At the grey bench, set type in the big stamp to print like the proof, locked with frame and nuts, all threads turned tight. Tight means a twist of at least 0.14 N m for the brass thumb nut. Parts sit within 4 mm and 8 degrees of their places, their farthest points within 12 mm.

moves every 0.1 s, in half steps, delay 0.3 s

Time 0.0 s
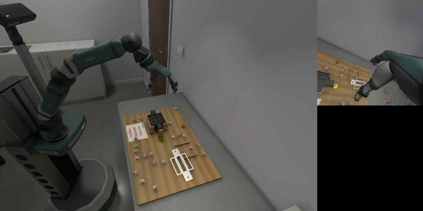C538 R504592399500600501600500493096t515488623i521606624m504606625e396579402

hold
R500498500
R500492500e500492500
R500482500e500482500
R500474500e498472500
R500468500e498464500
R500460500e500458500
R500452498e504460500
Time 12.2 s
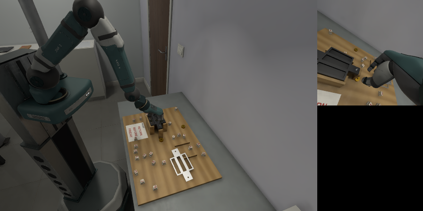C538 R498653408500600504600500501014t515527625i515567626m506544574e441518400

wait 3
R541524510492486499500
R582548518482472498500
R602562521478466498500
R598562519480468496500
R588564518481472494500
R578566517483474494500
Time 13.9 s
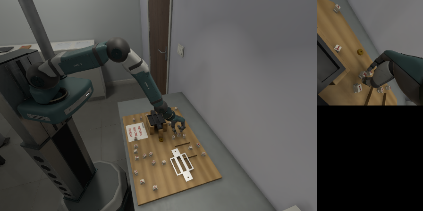C538 R534680414508597479592501539014t515527625i515567626m506544574e460552405

hold
R500508500496494496500
R502514500489486495500
R502518502487482493500
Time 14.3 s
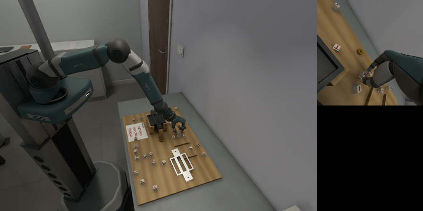C538 R534680414509597479592500539014t515527625i515567626m506544574e460552405

R502516502487484493500t500506500i500494500
R500510502
R500504500498496498500t500506500i501494500
Rt500505500i501494500
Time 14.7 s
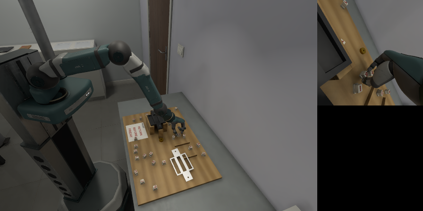C538 R534683414515595473588500548014t515527625i515567626m506544574e461554406

R500500500500500500500t500502499i500497499
Rm500500498
R500500500502504502500
R502500498517522508500m500500498
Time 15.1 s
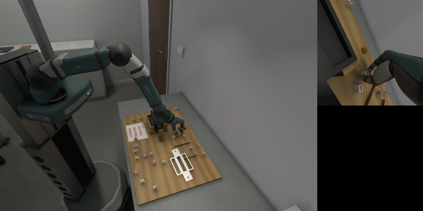C538 R535684414517594472586500550006t515532625i516561626m506544574e461555406

R504500498529540513500i500499500
R504500496537550513500t500501500m500500501
R504500496535550511500t500498500i500501500
Rt500496500i500503500
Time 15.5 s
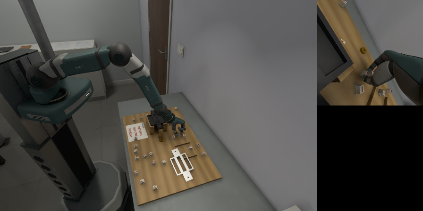C538 R535684414508598480593500537006t515532624i515561625m506544573e461556406

R500500500500502500500t500502500i500498500
R498500500496492498500i500497500m500499499
Ri500496499
Rm500500498
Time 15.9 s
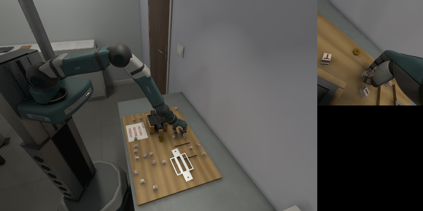C538 R535684414501600494599500517009t515529624i515562626m507544574e461556404

R496492502t500503499
R479460512500498500500
R460426524500496500500
R445410531500494500500
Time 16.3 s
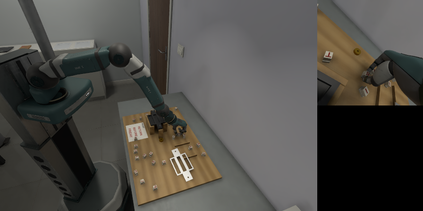C538 R534684414501600493598500519006t515531625i516560625m507544572e461555405

R437412534500492500500
R431430539500490502500
R426452541500490502500
R428476541500490502500
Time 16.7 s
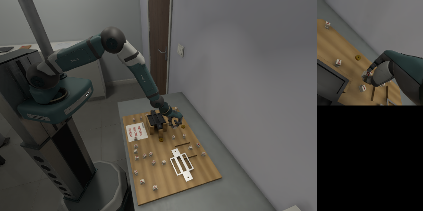C538 R524667420502600493597499523006t515532624i516560625m507544572e454537407

R439494536500492502500
R464508523
R489512509
R498510502
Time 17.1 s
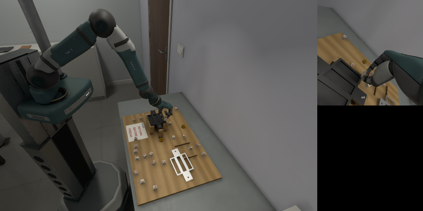C538 R509660428502600494595500530006t515532624i516560625m507544572e447527412

R500504502500500500500
R498500502
hold
R500500498
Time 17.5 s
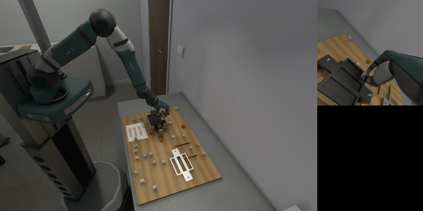C538 R508662429502600494595500530006t515532624i516560625m507544572e447528412

R503506492502504500500
R505512485504508500500
R503516488
R501514494
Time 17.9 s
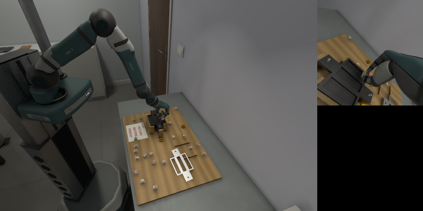C538 R508662429502600494596500529006t515532624i516560625m507544572e448528412

R500510498
hold
hold
hold
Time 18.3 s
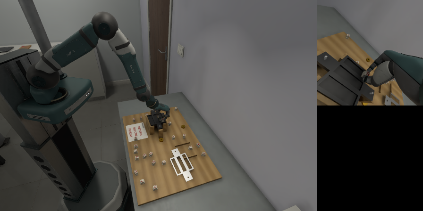C538 R508665427502600495596499527006t515532624i516560625m507544572e449531412

hold
R502500498500500500500i500498500
Rt500501500i500499500
Rt500499500i500501500
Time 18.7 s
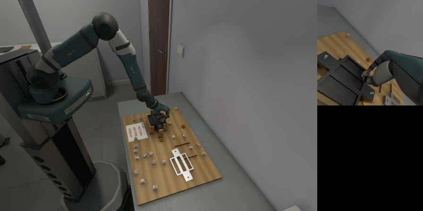C538 R508665427502600495596499527006t515532624i516560625m507544572e449531412

R500500500t500498500i500501500
hold
hold
Ri500501500
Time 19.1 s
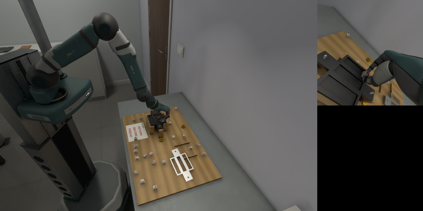C538 R509666427502600495596499527007t515530624i515561626m507544572e450531412

Rt500499500i499503500m500500501
Rm500500502
Ri500503500
hold
hold
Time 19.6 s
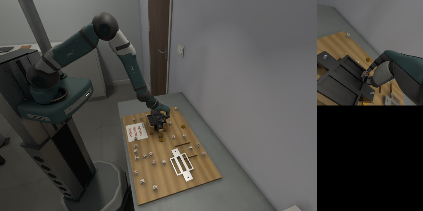C538 R509666427502600495596499527009t515529624i515563626m507544572e450531412

hold
R500486500
R505474493500502500500t501497500i500502500
R539480464502512502500
R576496433504522502500t500498500
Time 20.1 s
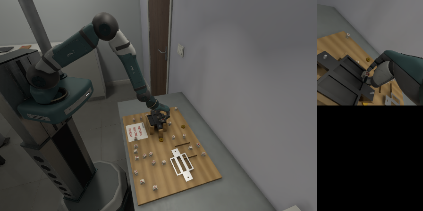C538 R509665427502600495596500527011t515529624i516565626m507544574e449530411

R597516417506528501500
R596530413506528501500
R594534413506526499500
R594532411506524499500
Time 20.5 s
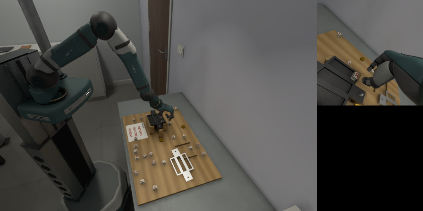C538 R519663418501600497599500516014t515527624i516567626m507544574e452533405

R596534411506524499500
R596534411506522497500
R592532413506520497500
R587530420506520497500
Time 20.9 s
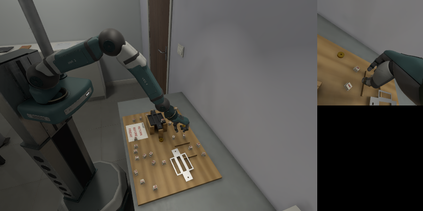C538 R539669400499600502600501497014t515527624i516567626m507544574e459548395

R574526431504516498500
R557522444504512498500
R535520465
R518518482500504498500
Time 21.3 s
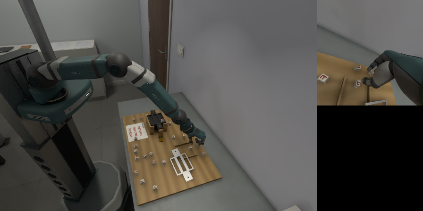C538 R558676384500600506598501482014t515527624i516567626m507544574e463568388

R507510493
R502502498500500498500
hold
hold
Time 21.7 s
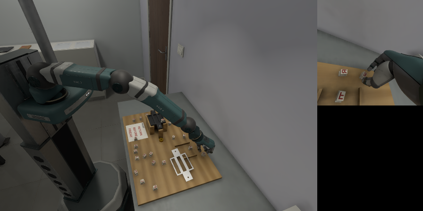C538 R565680377501600507597501478014t515527624i516567626m507544574e463578386

R502508500
R504516502
R504520502
R504516502t500505500i500495500
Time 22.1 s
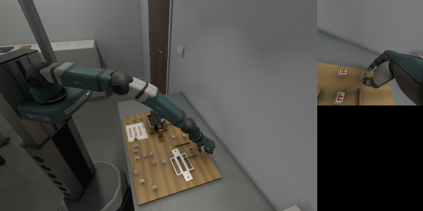C538 R565680377502600507597500478014t515527624i516567626m507544574e463579386

R502510500
Rt500505500i500495500
R500500500t500504500i500494500
Rt500504500i500495500
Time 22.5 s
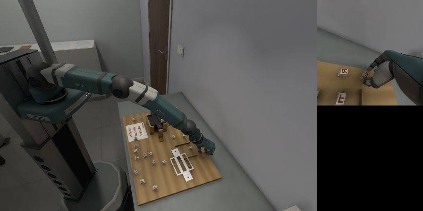C538 R566684378501600507598500478011t515529624i516565626m507544574e463584386

Rt500501500i500498499
R500500500498496500500
R500502502486480501500i500500499
R500502504476466502500t500499500i500501501
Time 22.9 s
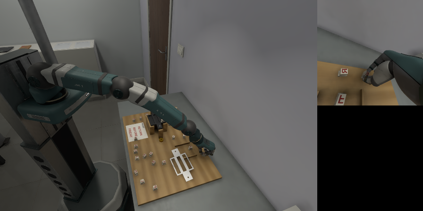C538 R566684378502600507598500478006t515532625i515560626m507544574e463584386

R500502502t500497500i499503501
R500500500498496502500t500503499i500498499
R500500498t500505499i500496498m500499499
R502500498502502500500
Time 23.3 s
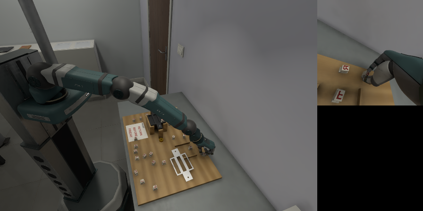C538 R566684378500600496600500493007t515531625i515562626m507544574e463585387

Rm500500498
R496496504i500498500
R474476525500498500500
R450454545500494500500
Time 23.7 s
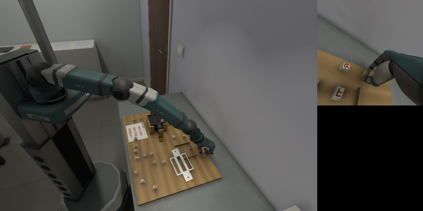C538 R566684377500600497600500492005t515532624i515561625m507543573e463585386

R432444563500492500500
R421450574500490500500
R415458578500488502500
R413460582500488502500
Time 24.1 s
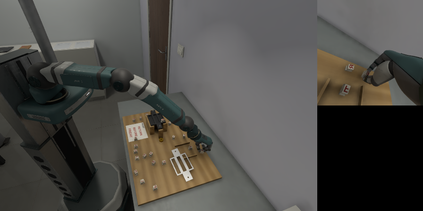C538 R559678384500600497600500495005t515532624i515561626m507544572e463565390

R412460585500486502500
R412460585500486502500
R412462585500484502500
R412462585500484502500
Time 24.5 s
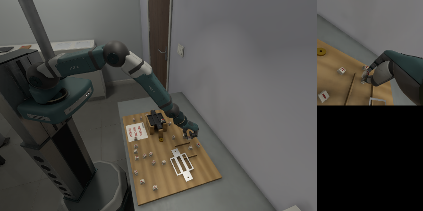C538 R542669400501600497600499503005t515532624i515561626m507544572e458544398

R414464584500484502500
R416468584500482502500
R423480578500482502500
R434496566500486502500
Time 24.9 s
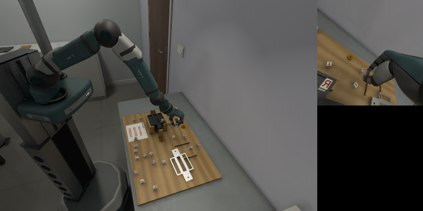C538 R523661417501600497599499515005t515532624i515561626m507544572e450530406

R454512546500490502500
R480524524
R495526509
R500522504
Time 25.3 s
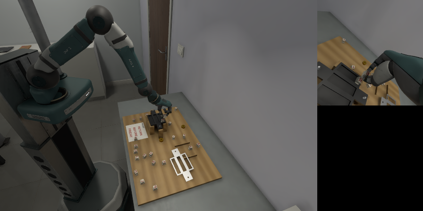C538 R508658431501600498596500526005t515532624i515561626m507544572e445525413

R500512502
R498504500500500500500
R500500500
hold
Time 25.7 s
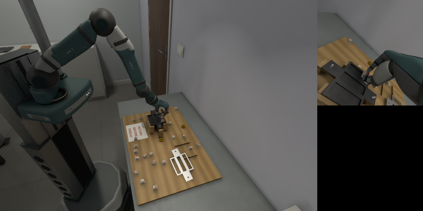C538 R507662433500600498596500527005t515532624i515561626m507544572e447528414

R500500500
R500502496
R503506488496498500500
R503512486
R501516492
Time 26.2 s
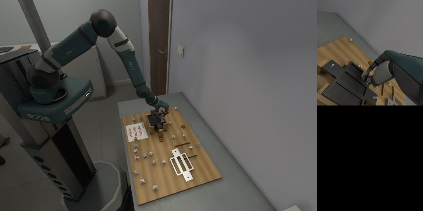C538 R507663432501600498596500527005t515532624i515561626m507544572e447528414

R502512498
hold
hold
R500500498
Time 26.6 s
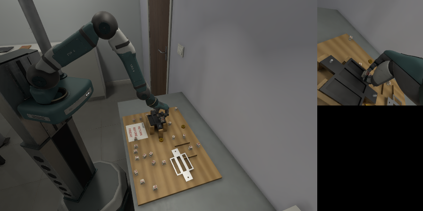C538 R507665431500600496596501528005t515532624i515561626m507544572e449531413

R500502498
R500504498t501502500
Rt500501500i500499500
Rt500499500i500501500
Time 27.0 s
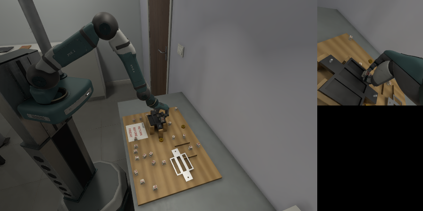C538 R507666430500600496596501528005t515532624i515561626m507544572e449531413

Rt500498500i500503500
Rt500498500
hold
Rm500500501
Rm500500502
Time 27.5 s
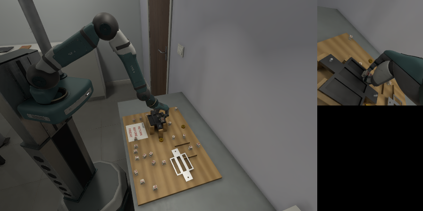C538 R507666430500600496596501528008t515531625i515563626m507544572e449531413

hold
Ri500499500
hold
R500498500
R500486500
R504472502498498502500t501496500i500504500
R524470518487482507500
R543480534475464512500t500497500
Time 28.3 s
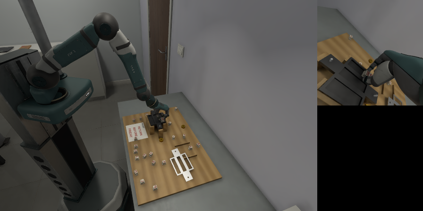C538 R507666430500600496596501528009t515530625i515563626m507544574e449531413

R554512541471454515500
R552542541473454513500
R539558530481466510500
R524558520488480505500
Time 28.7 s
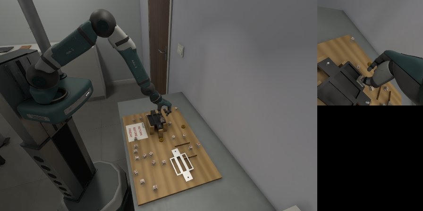C538 R513661434496599484589511544014t515527625i516567626m507544574e449531416

R511550511494490503500
R505542508498494500500
R504532504498496500500
R502526502
